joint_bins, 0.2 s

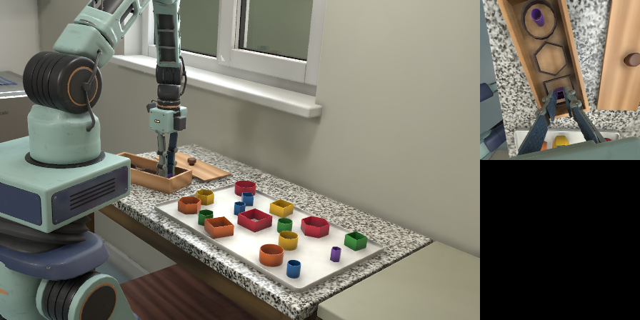R joints 4 43 18 108 -22 32 -59, 492 84 46, -1 0 -100, 100 -5 -1, 20. Torso joints 371. Base. Camera -702 -750 557, 85 43 -31, 47 -88 6

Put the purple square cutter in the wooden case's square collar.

128 128 128 128 128 128 128 55 128 128 128 128
